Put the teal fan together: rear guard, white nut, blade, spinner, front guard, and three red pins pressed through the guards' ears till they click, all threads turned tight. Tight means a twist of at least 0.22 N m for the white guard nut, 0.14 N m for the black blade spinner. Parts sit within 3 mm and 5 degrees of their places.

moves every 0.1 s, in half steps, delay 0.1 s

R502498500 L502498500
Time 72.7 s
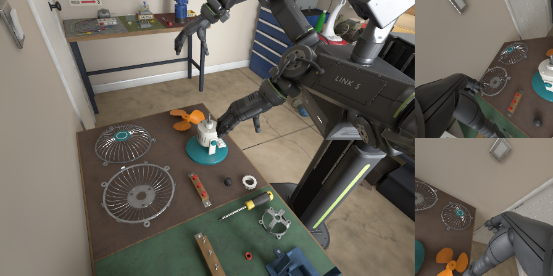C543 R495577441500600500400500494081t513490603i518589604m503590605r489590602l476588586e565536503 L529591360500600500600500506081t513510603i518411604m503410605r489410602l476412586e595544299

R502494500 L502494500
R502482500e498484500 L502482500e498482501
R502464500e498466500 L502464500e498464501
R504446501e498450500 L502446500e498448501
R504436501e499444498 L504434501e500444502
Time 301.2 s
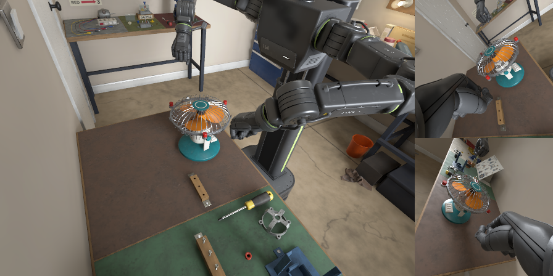C543 R485603473500600500486500401000t529555585i517535554m505533553r492531550l482532546e498545569 L533602360499600500578501437000t529446585i517465553m505466554r491468550l481469546e621555361

hold
hold
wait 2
Rt499495505i500496510m500499504
Rt499477516i500501534m500501520r500497511l501498503
Rt490454521i501525550m499522545r499507537l501498522
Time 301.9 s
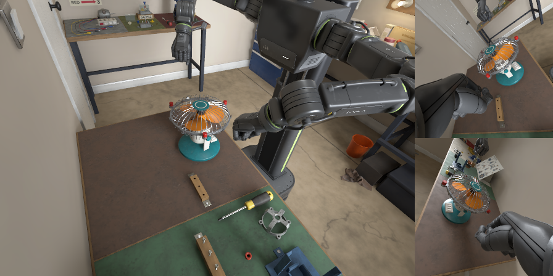C543 R485603473500600500486500401000t529554586i517534555m505533554r492531550l482532546e498546569 L534601359500600500579500438000t529446585i517465553m505466554r491468550l481469546e622555361

Rt487446513i502551541m499550546r498538551l498517542
Rt485456502i501554517m499549530r498559539l494550538
Rt491475496m500533508r499552516l494556518
Ri499513497m500517500r500527500l497536500
Rm500509499r500510498l500514495
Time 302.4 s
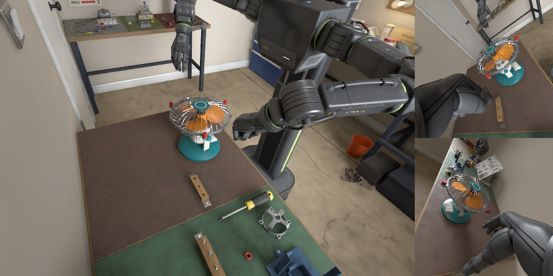C543 R485603473500600500486500401077t514493605i518586605m504581606r490580604l477571592e498546569 L534601359500600500578500438000t529446585i517465553m505466554r491468550l481469546e622555361

Rl500507496
Rl500505497
hold
Rl500500501
hold
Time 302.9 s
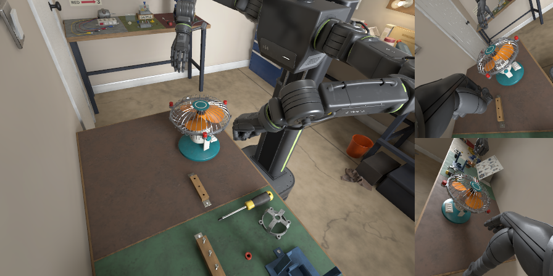C543 R485603473500600500486500401081t513489603i518589604m504590605r490590602l476588586e498546569 L534601359500600500578500438000t529446585i517465553m505466554r491468550l481469546e622555361

Rl501500500
Rl500501499
hold
hold
hold
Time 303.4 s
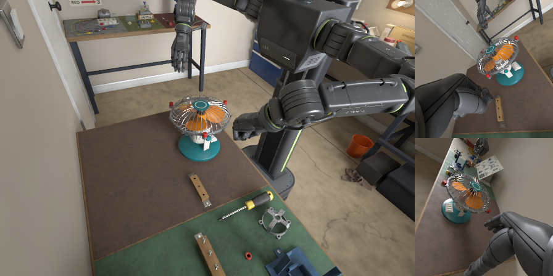C543 R485603473500600500486500401081t513489603i518589604m504590605r490590602l477586587e498546569 L534601359500600500578500438000t529446585i517465553m505466554r491468550l481469546e622555361

hold
hold
hold
hold
hold
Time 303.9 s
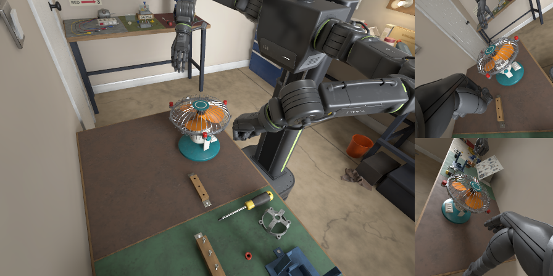C543 R485603473500600500486500401081t513489603i518589604m504590605r490590602l477585587e498546569 L534601359500600500578500438000t529446585i517465553m505466554r491468550l481469546e622555361

done
